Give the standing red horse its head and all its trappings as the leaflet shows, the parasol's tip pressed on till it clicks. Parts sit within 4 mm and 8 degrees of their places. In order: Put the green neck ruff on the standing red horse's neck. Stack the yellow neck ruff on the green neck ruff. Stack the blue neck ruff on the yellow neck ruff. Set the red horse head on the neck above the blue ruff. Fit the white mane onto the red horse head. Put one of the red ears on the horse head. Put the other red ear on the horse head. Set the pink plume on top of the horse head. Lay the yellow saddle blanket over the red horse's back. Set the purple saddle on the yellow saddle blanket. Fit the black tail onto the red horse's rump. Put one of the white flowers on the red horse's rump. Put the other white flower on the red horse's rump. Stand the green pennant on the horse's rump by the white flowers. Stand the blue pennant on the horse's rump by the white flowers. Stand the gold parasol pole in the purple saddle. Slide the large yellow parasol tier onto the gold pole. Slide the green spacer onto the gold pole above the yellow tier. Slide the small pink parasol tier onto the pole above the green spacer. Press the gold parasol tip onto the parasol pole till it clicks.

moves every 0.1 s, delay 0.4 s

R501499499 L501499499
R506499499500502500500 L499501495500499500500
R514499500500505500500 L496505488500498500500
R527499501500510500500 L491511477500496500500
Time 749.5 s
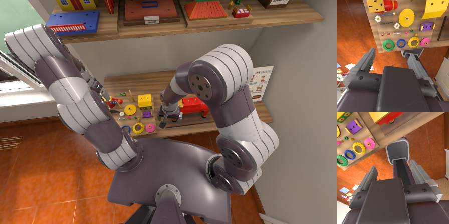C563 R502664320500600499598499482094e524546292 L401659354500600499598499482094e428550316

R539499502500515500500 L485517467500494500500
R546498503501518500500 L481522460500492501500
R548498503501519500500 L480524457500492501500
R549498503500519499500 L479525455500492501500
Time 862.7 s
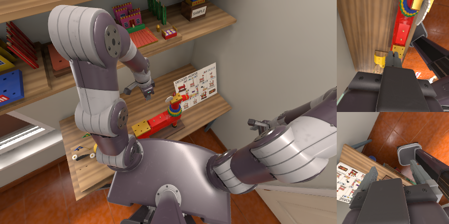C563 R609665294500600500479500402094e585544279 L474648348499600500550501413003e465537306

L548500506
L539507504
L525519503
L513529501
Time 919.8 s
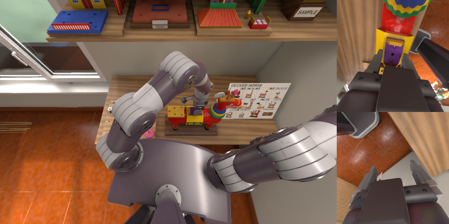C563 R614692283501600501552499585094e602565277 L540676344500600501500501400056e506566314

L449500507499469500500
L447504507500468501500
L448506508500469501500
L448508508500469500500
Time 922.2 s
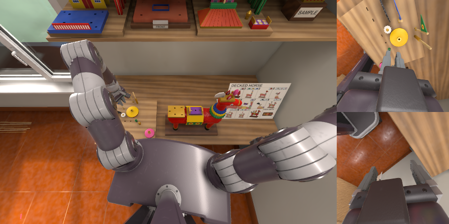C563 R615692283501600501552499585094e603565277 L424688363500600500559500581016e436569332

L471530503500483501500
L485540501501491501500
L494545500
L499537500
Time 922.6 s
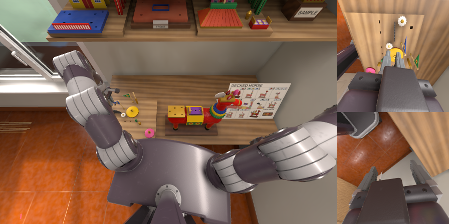C563 R615691283501600501552499585094e603565277 L400694366500600500512500599016e423579332

L500524499
L501512499
hold
hold
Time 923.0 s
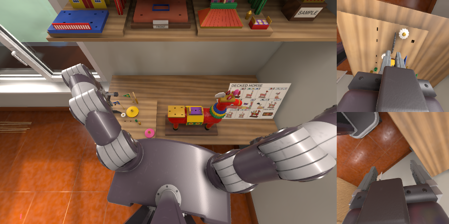C563 R615691283501600501552499585094e603565277 L395711367500600499500501600016e417594335

L500499499500500500500
hold
hold
hold
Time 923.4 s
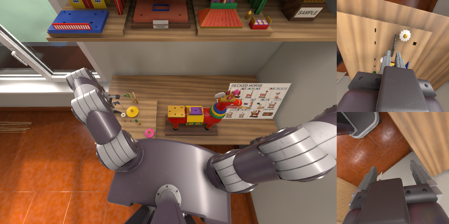C563 R615691283501600501552499585094e603565277 L395716367500600500501500600016e416600335

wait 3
L502505500
L503511501
L503517500
L502519500
L501517499
L500511499
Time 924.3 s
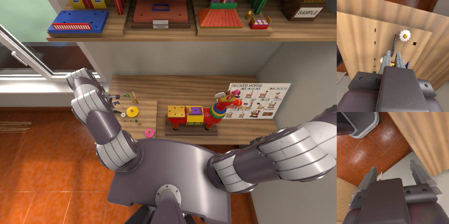C563 R615692283501600501552499585094e603565277 L395717367500600500501500600016e416601336

hold
hold
L500499499500500500484
hold
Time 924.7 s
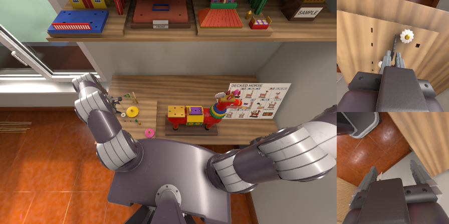C563 R615691283501600501552499586094e603565277 L396725367500600499501501600016e417608336

hold
hold
hold
L500495499
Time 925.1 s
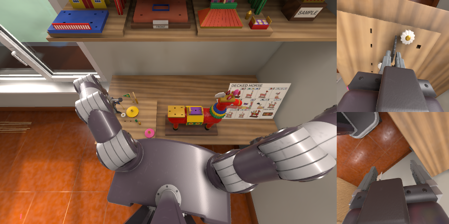C563 R615692283501600501552499585094e603565277 L396726367500600499501501600008e416609337

L500491499
L500488499
L500487499
L500487499
L500489499
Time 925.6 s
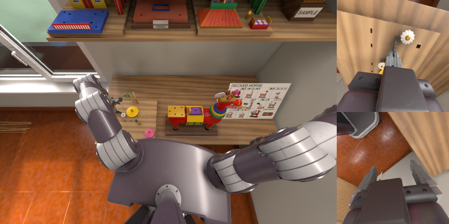C563 R615692283501600501552499585094e603565277 L396725367500600499501501600003e417609336

L500494499
hold
hold
L500499499
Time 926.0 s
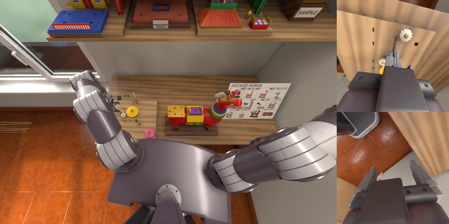C563 R615692283501600501552499585094e603565277 L396720367500600500501500600003e417604336

L500497499
L502491498
L507483497
L519475495
L533470492
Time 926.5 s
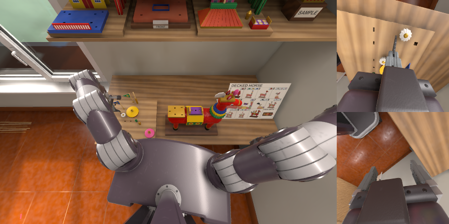C563 R615692283501600501552499585094e603565277 L396719367500600499501501600003e417603336

L543469490
L547470488
L548471487
L548471488
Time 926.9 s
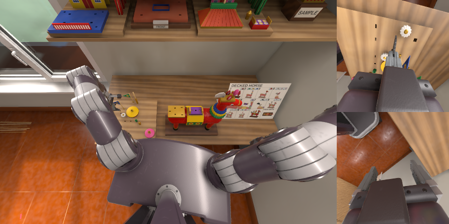C563 R615691283501600501552499585094e603565277 L400713366499600500500500600003e419596336

L548472488
L548471488
L549471487
L548471488
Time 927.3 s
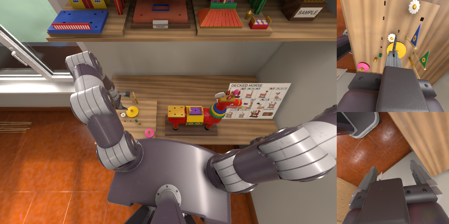C563 R615692283501600501552499585094e603565277 L418700362499600500501500600003e431579335

L548472488
L548472488
L548471487
L548471487500500498500
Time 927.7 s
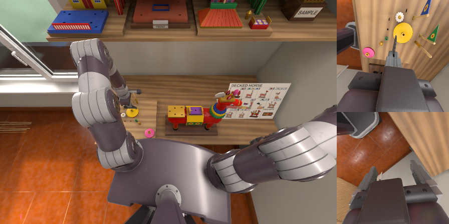C563 R615692283501600501552499585094e603565277 L436689358499600500501500600003e445566331

L548472487
L548471488
L548472488
L547475488
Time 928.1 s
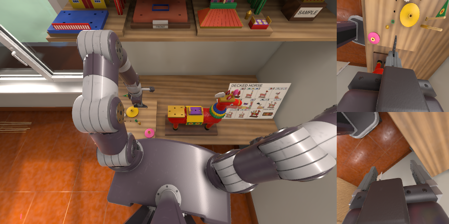C563 R615692283501600501552499585094e603565277 L458676352498600500501500600003e459555323

L539486490
L530497492
L518508495499500499500
L507514498
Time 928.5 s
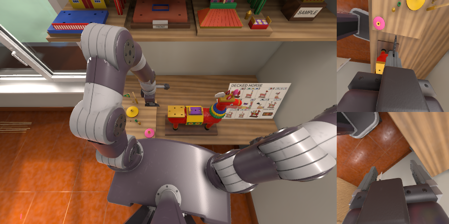C563 R615692283501600501552499585094e603565278 L478664348499600501501499600003e469547312

L501511500
hold
hold
hold
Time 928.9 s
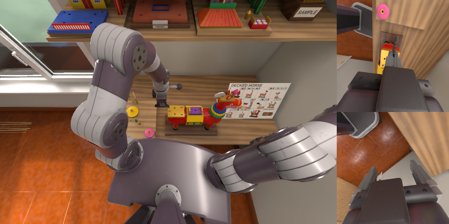C563 R615692283501600501552499585094e603565278 L491662344499600500501500600003e475546310

hold
hold
hold
hold
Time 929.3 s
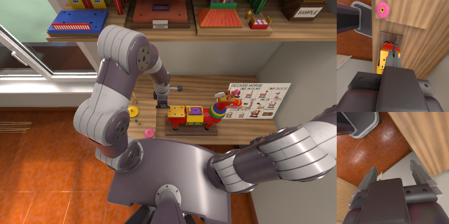C563 R615692283501600501552499585094e603565277 L492665344499600500501500600003e477548311

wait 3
L499500498
L500501498500500501500
L501502497499500502500
L501503497499500502500
L501504498
L500504499500500501500
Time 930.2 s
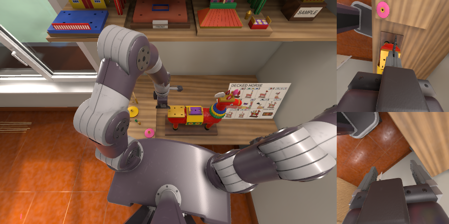C563 R615692283501600501552499585094e603565278 L492665344499600500501500600003e476548311

L499504499
L498505499
L498505499
L499504499
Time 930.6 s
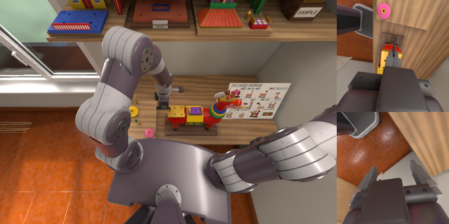C563 R615692283501600501552499585094e603565278 L493666343497600499501501600003e478549312

L499504499
L499505499
L498505499
L498504499
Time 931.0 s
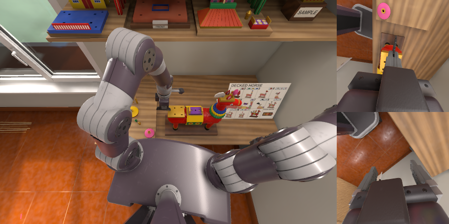C563 R615692283501600501552499585094e603565278 L493669344496600499501501600003e479551313

L499502499
L499501499
hold
hold
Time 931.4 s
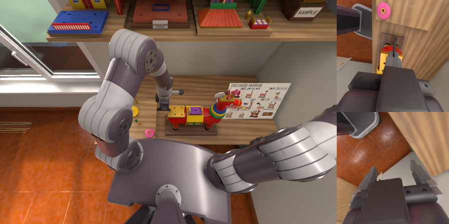C563 R615692283501600501552499585094e603565278 L493671343496600499501501600003e480552315

L498500499500500500510
hold
hold
hold
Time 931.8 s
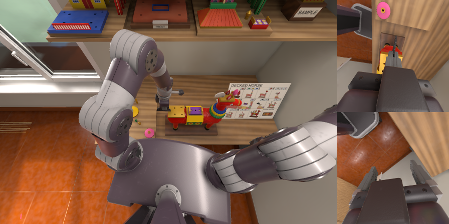C563 R615692283501600501552499585094e603565278 L493671344496600499501501600003e480552315

L499491499
L498481499
L495473500500501500500
L489469501500504500532
L481477503500515500500
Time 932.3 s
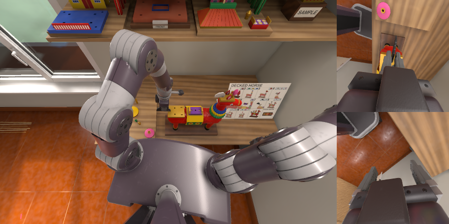C563 R615692283501600501552499585094e603565278 L493672343496600499501501600013e480553315

L474489504500526500500
L470500506500531500500
L468506507500532500500
L465515507500532500500
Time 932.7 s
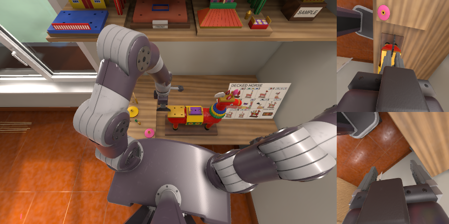C563 R615692283501600501552499585094e603565278 L491661344496600499503501600014e476546309

L462522507500531500500
L461528507500532501500
L463530507500532501500
L464531507500532501500
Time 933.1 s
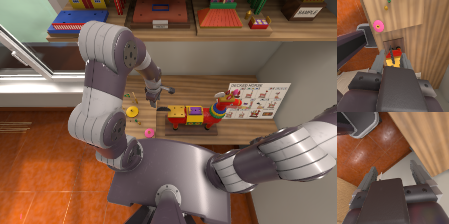C563 R615692283501600501552499585094e603565278 L480660347497600500544501590045e470545309

L464530507501531501500
L464531506501532501500
L464531506500532500500
L464530506500531500500
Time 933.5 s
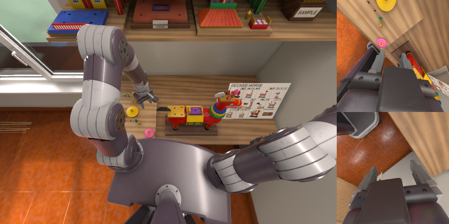C563 R615692283501600501552499585094e603565278 L464671350498600501580501560045e462551319

L464530506500531501500
L464531506500532501500
L464531506501532501500
L464531506501532501500
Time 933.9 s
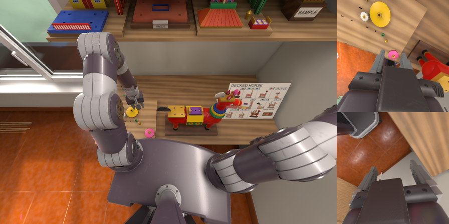C563 R615692283501600501552499585094e603565277 L450684353500600501599500517045e452561328

L464530506500532501500
L464530506500532501500
L465530506500531502500
L467533505500531502500
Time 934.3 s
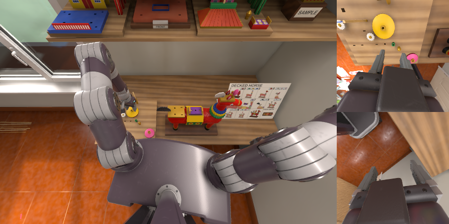C563 R615692283501600501552499585094e603565277 L435697356501600501596500470045e441573334

L470533505500530501500
L480528503501519501500
L489522501
L496512500501501501500
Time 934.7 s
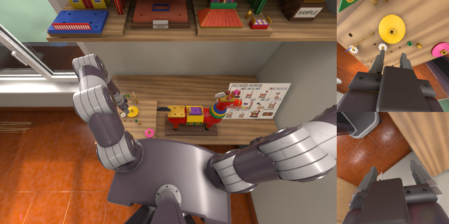C563 R615692283501600501552499585094e603565277 L421710359501600500572499430045e430587337

hold
hold
hold
hold
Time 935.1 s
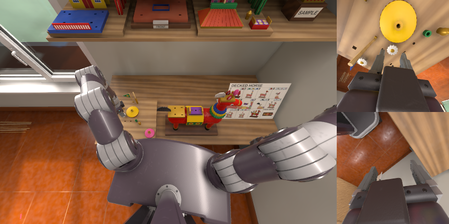C563 R615691283501600501552499585094e603565277 L412722361501600500549500413045e424600338

hold
hold
hold
hold
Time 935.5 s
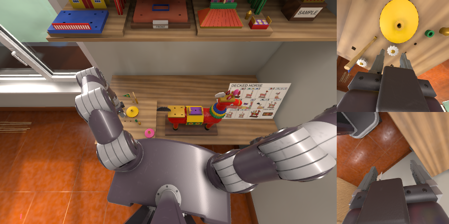C563 R615692283501600501552499585094e603565277 L412723361500600500549500413045e424601338

L500504499
L500510499500499500500
L499515499
L500517499
L500514499
L500510499
hold
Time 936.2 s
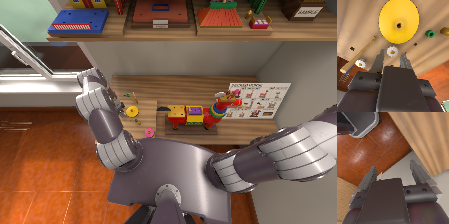C563 R615692283501600501552499585094e603565277 L412726361500600500549500413045e424603338

hold
L500499499
L500500499500500500487
hold
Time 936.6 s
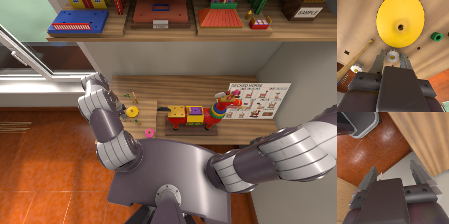C563 R615692283501600501552499585094e603565277 L412732361500600500549500413045e423609339

hold
hold
hold
hold
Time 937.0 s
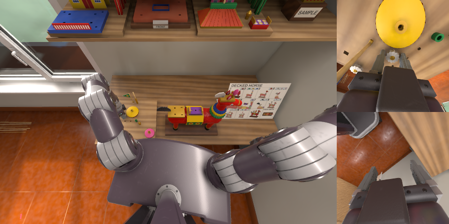C563 R615692283501600501552499585094e603565277 L412732361500600500549500413034e423610339

L500499499500500500497
L500499499500500500496
L500499499500500500490
hold
L500499499500500500503
hold
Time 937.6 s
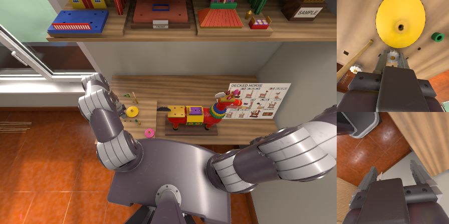C563 R615692283501600501552499585094e603565277 L412732361500600500549500413032e423610339

hold
hold
hold
hold
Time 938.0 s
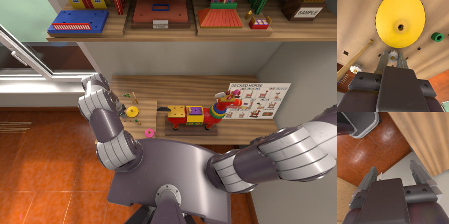C563 R615692283501600501552499585094e603565277 L412732361500600500549500413031e423610339

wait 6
L500493499
L500487499
L500484499
L500485499
L500491499
hold
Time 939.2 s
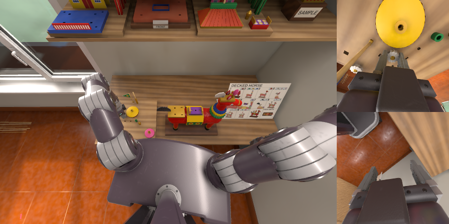C563 R615692283501600501552499585094e603565277 L412731361500600500549500413032e423609339

L500499500
hold
L500499499
hold
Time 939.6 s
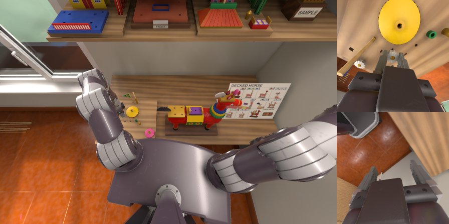C563 R615692283501600501552499585094e603565277 L412726361500600500549500413032e424603338

hold
L501499498
hold
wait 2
L501492500
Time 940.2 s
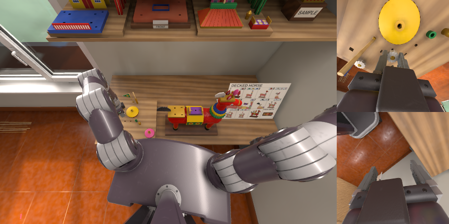C563 R615692283501600501552499585094e603565277 L412726361500600500549500413032e424603338

L505484500
L517475502
L530470504
L539470505
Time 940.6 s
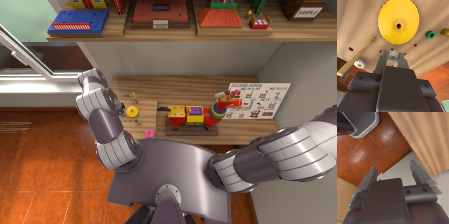C563 R615692283501600501552499585094e603565277 L412726360500600500549500413032e424603338

L544471506500501500500
L546471506500501499500
L546471504
L546471502500501499500
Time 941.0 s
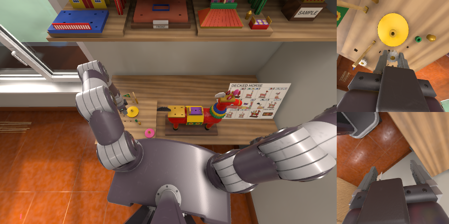C563 R615692283501600501552499585094e603565277 L421715362499600500550500413032e429594339

L547472500
L547472499
L547471499
L546471498
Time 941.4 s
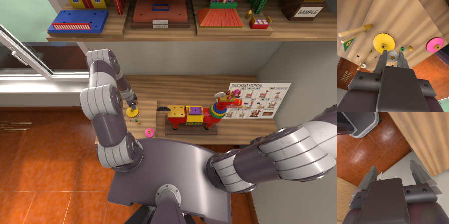C563 R615692283501600501552499585094e603565277 L440703364499600500549501413032e443582339

L546472497499501499500
L546472496
L546471495
L546471492500501499500
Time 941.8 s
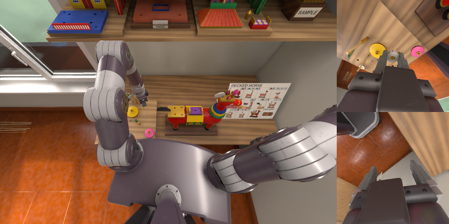C563 R615692283501600501552499585094e603565277 L459691364499600500548501412032e458571336

L546471491
L546473489
L546475487
L545482483499501498500
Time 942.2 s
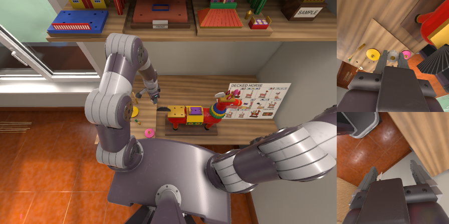C563 R615692283501600501552499585094e603565277 L479679362499600500547501412032e470562329

L542490479
L530498478
L517505481
L507511488
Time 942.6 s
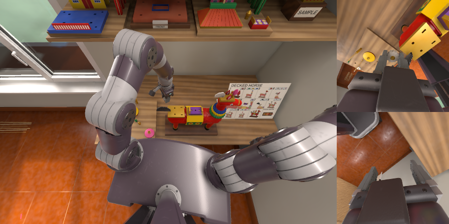C563 R615692283501600501552499585094e603565278 L498668358499600501547501411032e480555321

L502514494
L500510498
hold
hold
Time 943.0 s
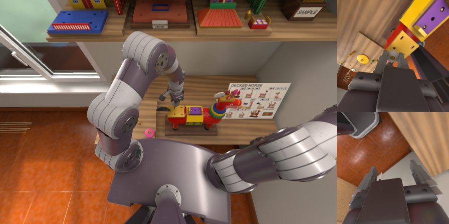C563 R614692283501600501552499585094e602565278 L509669350500600500546500411032e486554316

hold
hold
hold
L498499500
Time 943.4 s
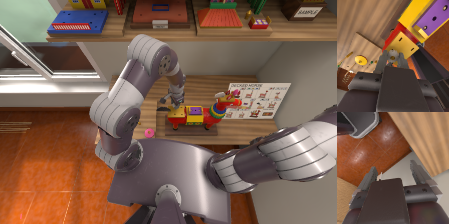C563 R615692283501600501552499586094e602565277 L510672349500600500546500411032e488557317

hold
L498499500
hold
hold
hold
